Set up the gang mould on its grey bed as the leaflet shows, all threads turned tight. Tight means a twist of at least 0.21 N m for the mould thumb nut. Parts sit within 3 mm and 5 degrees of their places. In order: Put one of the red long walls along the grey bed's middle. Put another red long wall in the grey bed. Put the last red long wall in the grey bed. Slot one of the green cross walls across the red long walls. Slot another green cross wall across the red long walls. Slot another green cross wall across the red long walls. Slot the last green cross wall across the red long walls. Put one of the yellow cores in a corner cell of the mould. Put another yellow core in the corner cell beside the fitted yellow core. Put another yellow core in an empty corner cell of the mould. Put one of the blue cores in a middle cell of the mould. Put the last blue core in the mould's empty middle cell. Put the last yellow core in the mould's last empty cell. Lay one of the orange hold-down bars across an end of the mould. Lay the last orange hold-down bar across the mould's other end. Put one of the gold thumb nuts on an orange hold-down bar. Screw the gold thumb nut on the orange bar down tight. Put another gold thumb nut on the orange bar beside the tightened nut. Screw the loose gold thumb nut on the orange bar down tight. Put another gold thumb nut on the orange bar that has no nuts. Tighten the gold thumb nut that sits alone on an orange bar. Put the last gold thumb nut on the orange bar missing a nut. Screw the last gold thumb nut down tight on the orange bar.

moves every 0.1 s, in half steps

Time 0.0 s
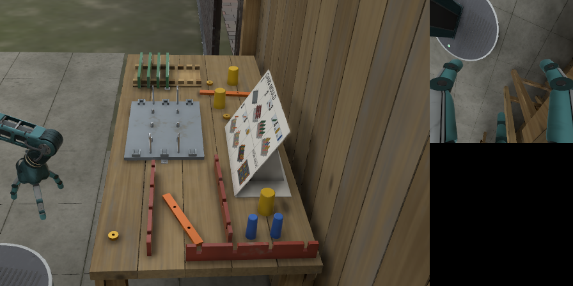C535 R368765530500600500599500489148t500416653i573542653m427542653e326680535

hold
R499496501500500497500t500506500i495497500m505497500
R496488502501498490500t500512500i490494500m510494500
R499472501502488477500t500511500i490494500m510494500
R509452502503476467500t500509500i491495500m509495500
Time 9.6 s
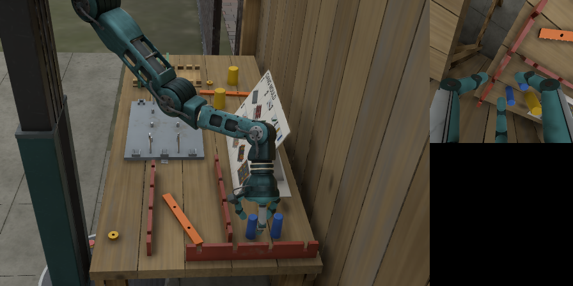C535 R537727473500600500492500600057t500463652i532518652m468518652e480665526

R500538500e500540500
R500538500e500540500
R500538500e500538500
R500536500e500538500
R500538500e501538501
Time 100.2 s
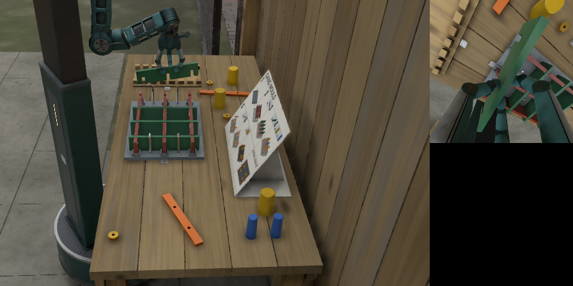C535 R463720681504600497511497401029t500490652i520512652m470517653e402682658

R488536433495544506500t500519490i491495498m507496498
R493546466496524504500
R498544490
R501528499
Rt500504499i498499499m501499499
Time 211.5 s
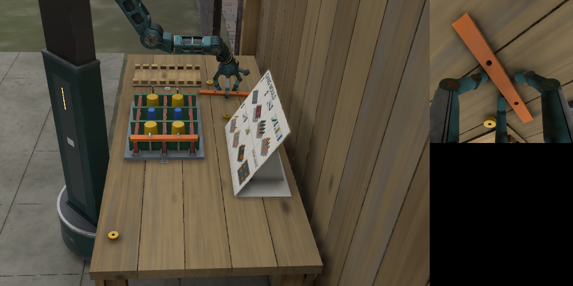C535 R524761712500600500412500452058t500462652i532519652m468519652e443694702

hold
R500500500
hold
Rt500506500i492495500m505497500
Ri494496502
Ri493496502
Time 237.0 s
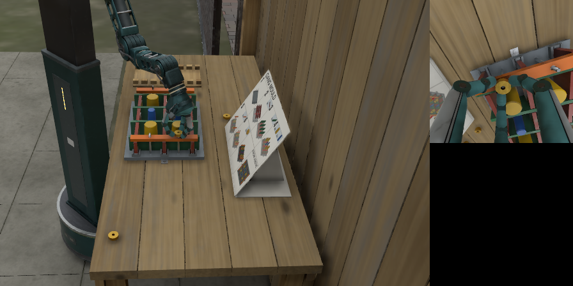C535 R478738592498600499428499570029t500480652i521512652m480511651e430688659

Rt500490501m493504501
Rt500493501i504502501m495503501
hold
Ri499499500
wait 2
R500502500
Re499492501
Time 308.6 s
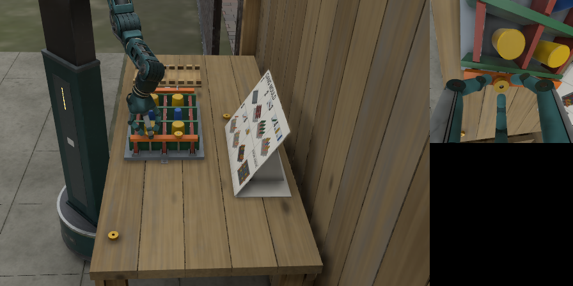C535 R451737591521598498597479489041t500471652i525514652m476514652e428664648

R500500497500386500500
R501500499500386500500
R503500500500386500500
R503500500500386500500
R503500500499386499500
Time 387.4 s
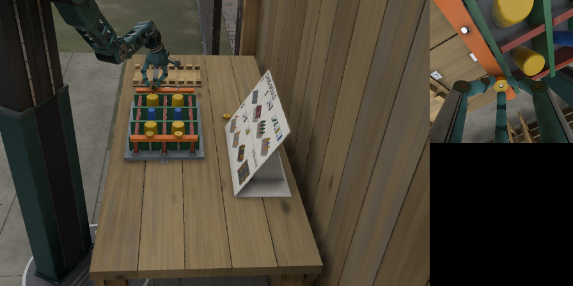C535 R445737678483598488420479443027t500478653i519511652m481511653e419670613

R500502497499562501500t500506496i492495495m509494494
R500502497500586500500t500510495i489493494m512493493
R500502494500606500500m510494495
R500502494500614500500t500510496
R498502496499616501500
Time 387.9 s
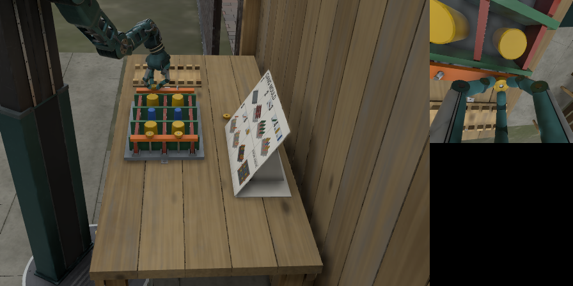C535 R446738678480598507406479527023t500479651i517510651m483510650e420667616

R498502496499616501500
R496500496497616500500i490494495
R496500496497616500500
R496502496499616501500
R496500499500616500500
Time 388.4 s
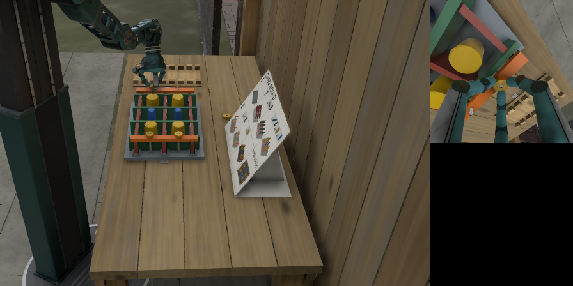C535 R445738678496598521481479596023t500479651i517510651m483510650e422662622

R496500499499614501500
R494500500500614503500
R496500502500616500500
R496500502500616500500i491493495m509494496
R497500503501616501500i491493495
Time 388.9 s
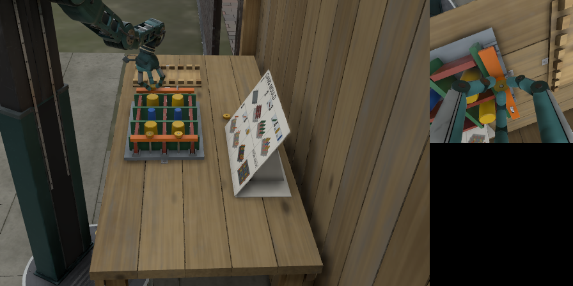C535 R445738678517598513576478562023t500479651i517510651m483510650e425661622

R497500503501616501500i491493495
R499500504500616503500i490493495
R500500503500616503500i491493495
R500500503500616500500i490492495
R502500504500616500500i490492495m508494497
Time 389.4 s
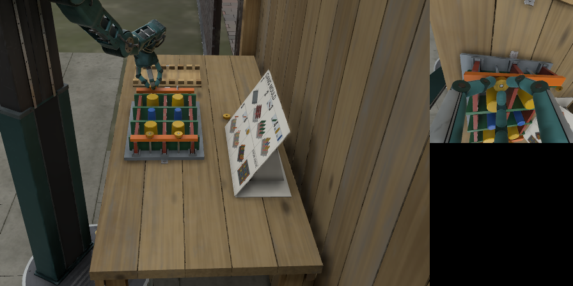C535 R445738678519598491590479461023t500480651i517510651m484509651e424665617

R503500503500614500500i491492495
R503500503501616499500i491492495
R501502501501612499500i491492495
R503502500503594500500i491492495
R503502500501570501500i491492495
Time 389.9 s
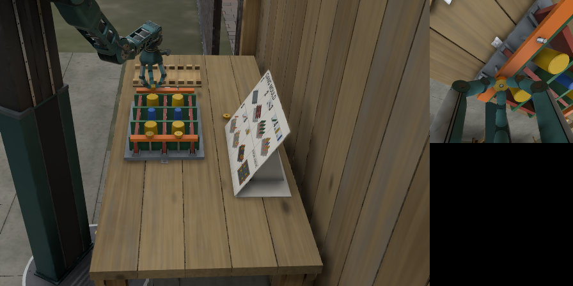C535 R445738678504598480519479404023t500479651i517510651m484509651e422670612

R501502501500538500500i491492495m508494496
Ri491492495m508494496
Ri491492495m508494496
R500500500500500500500i491491495m508494496
Ri491491495m508494496
Ri491491495m508494496
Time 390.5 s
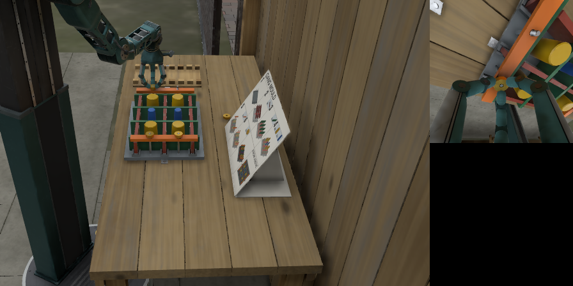C535 R445738678501598479508479403022t500480651i516509651m484509651e421670612

Rt500506497i495494497m504497498
R501502499500498500500t500502499i498498499m501499499
R501502499500496500500t500499500i501500500m499500500
R500502500500490500500t500499500i501501500
R500502500500482500500t500498500i502501500m499501500
R499500499501468501500t500498500i502501500m498501500
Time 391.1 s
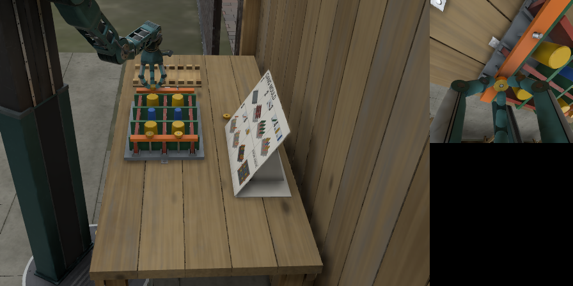C535 R445738678503598479515479403026t500478652i518511651m482510651e421670612

R499500499501450501500t500495500i504502500m494503500
R499500499500426500500i505503501m494504501
R499498499500404500500t500496501
R499498499500394500500i503502501
R500498497500392500500
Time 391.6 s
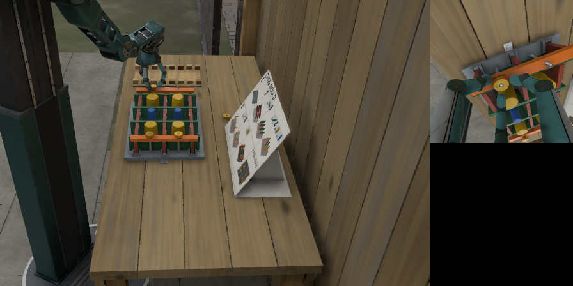C535 R445738678516598487576479439039t500472652i524514652m476514652e423667615

R500498497500392500500
R500500497500392500500
R499500499500392500500
R499500499500392500500
R501500499500394500500
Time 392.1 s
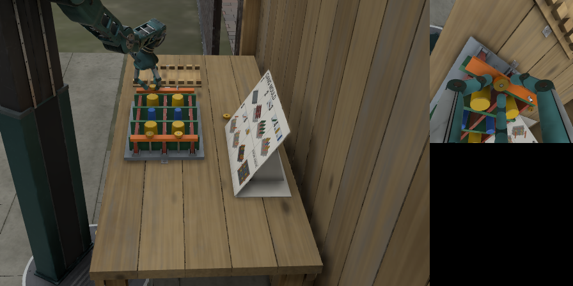C535 R445738678520598507592479532040t500472653i524514652m476514652e425663620

R501498499500394500500
R501498499500392500500
R501500499500392500500
R501500499500392500500
R503500500500392500500
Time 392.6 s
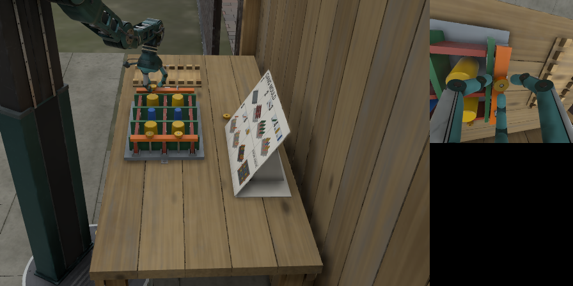C535 R445737677504598521522478595040t500472653i524514652m476514652e424660622

R501500501499392499500
R500500500499392499500
R500500500500392500500
R501500501500392500500
R501500501501392499500
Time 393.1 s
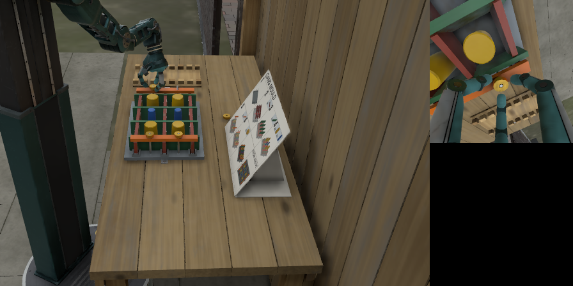C535 R445737678484598515431479569040t500472653i524514652m476514652e421663620

R501500501501392499500
R499500501500392500500
R499500501500396500500
R500500503501414499500
R500500500501436499500
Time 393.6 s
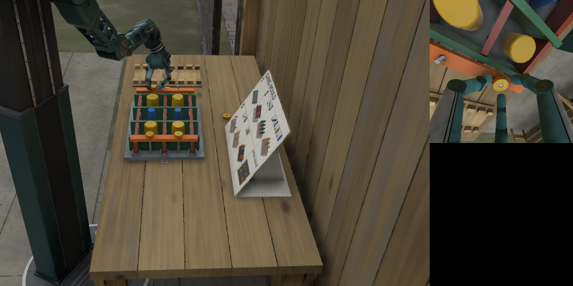C535 R445737678479598496404479483040t500472653i524514652m476514652e419668615

R500498500500464500500
R501500499500488500500
hold
hold
hold
R499502499500502500500t500506500i496498500m504497500
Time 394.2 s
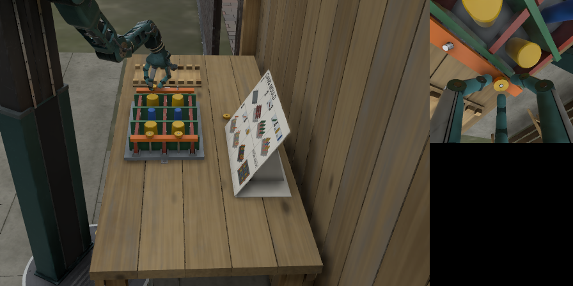C535 R446737678480598493408479468040t500472653i524514652m476514652e419669614

R499502499500506500500t500512500i491495500m509495500
R499502499500512500500i490494500m510494500
R500500500500520500500t500503499i496498499m504498499
R499502499499538501500t500505496i495497496m506497496
R497502497499558501500t500509494i490494493m511494493
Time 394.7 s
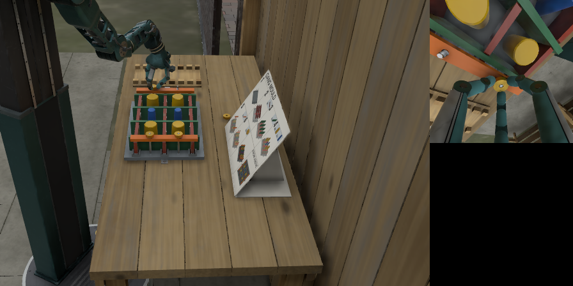C535 R446738678479598497403479485026t500479653i518510652m482511652e419668615

R498502496500580500500t500510495m511493494
R498502496500596500500t500511496m511493495
R498500496500602500500t500511496i491495496m511493495
R498500496497604500500m511493495
R497502497499604501500m511493494
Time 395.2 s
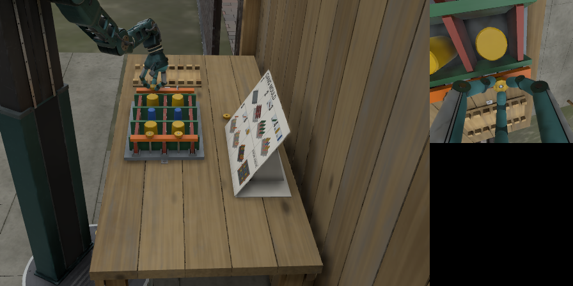C535 R445738678484598514426479564024t500479652i516509650m482510652e421664620

R497502497499604501500
R497500497499604501500
R496500499499606501500
R496500499500606500500i492494496m511492494
R497500500500604500500i492494496m511492494
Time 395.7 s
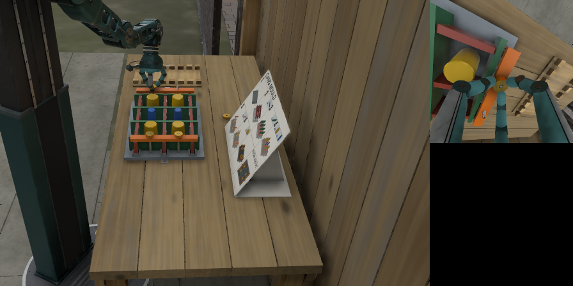C535 R445738678503598521513479597024t500479652i517510651m482510651e424660623

R497500500499604501500i492494496m511492494
R497500500499604501500i492494496m511492494
R497500500500606500500i492494496m511492494
R499500501500606500500i491494496m511492494
R499500501501604501500i491494496m510492494
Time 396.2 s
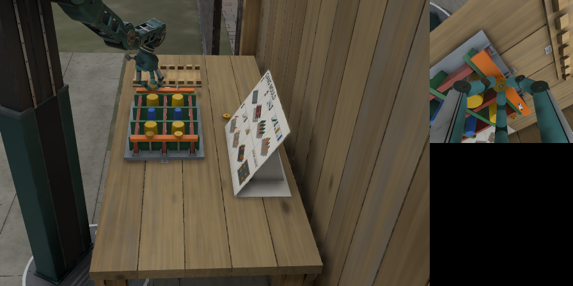C535 R445738678519598508588479543024t500480652i517510651m483510651e425661621

R499500501503602500500i491493496m510492494
R499500501501586499500i491493496m510492495
R501502501500564500500i490493495m509492496
R503504503500536500500t500505497i494495497m502496499
Rt500504498i497496498m499499501
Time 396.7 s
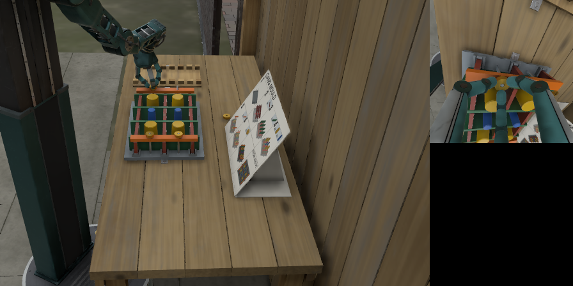C535 R445737678520598495596479479021t500481652i517510651m486508650e425664618

Ri497496499m499499501
R503504500i497496499m499498501
Ri497496498m499498500
Ri497495498m499498500
Rt500503499i497497499m500499501
Rt500501500i499499500m500500501
Rt500499500i501500500
Rt500499500i501501500m499501500
Rt500498500i502501500m498501500
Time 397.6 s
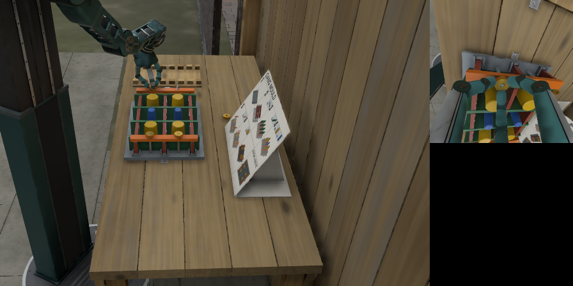C535 R444737678520598495595480478023t500480652i519511652m485509650e425665617

Rt500497500i502501500m497502500
Rt500497500i503502500m496502501
Rm496502501
hold
Rt500499500i500500501m499500500
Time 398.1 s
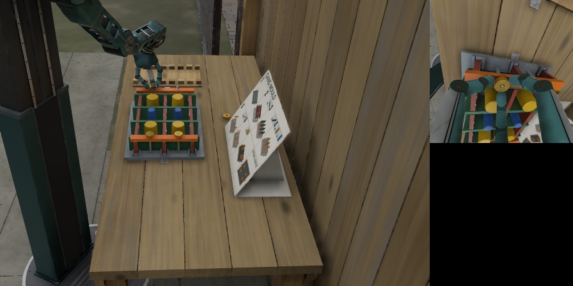C535 R445738678520598495595479478031t500477652i522513652m480511651e425665617

Ri499500500
R501498501t500499500i500500501m499500500
Rt500498500m498501501
R500498500i501501500
R500498500t500498501m498501502
Rm498501501
R500500500501500501500
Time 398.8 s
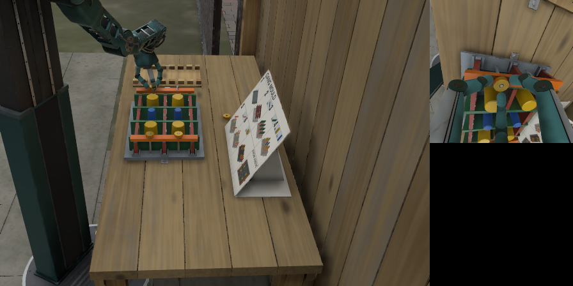C535 R445738678520598495595479478036t500473653i523513652m478513652e425665617

R501500499503500508500
R503502497504500517500
R504504498506500527500
R506504500507500528500
R504502501505500518500
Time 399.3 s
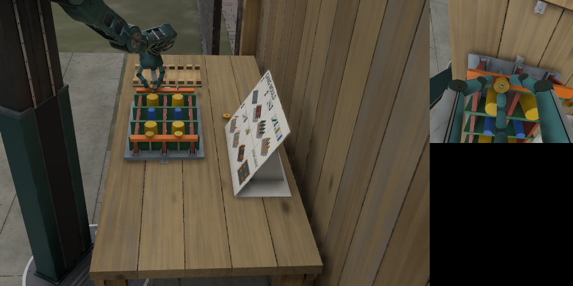C535 R445739678502600500597498478036t500473653i523513652m477513652e431661618

R500502500
hold
hold
hold
hold
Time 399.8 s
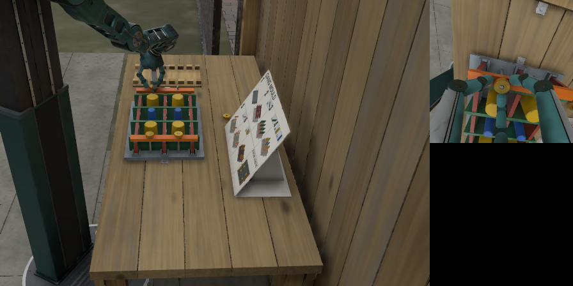C535 R445739678500600500597500478036t500473653i523513652m477513652e432660619

Rt500504499i498499500m502499500
Rt500506499i496498500m504498500
Rt500505500
Rt500504500i496498500m504498500
Rt500499500i496498500m504498500
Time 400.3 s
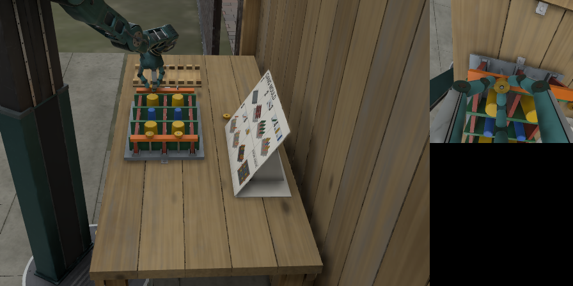C535 R445739678500600500597500478027t500479652i519511652m481511653e432660619

Ri496498500m504498500
Rt500505499i495497498m505497498
Rt500515494i484491491m516491491
Rt500523489i474485482m526485482
Rt500524487i471483479m529483479
R501500499501504501500m528484480
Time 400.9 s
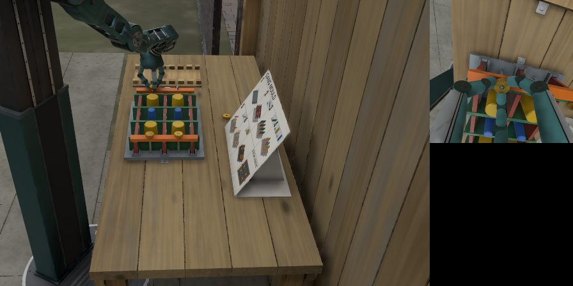C535 R445739678500600500597500478022t500481652i517510652m484509651e432660619

R503498500501524501500t500522488
R503500500499550501500i471484480m527485481
R503500500500580500500m527485481
R503500500500604500500
R503500500500614500500
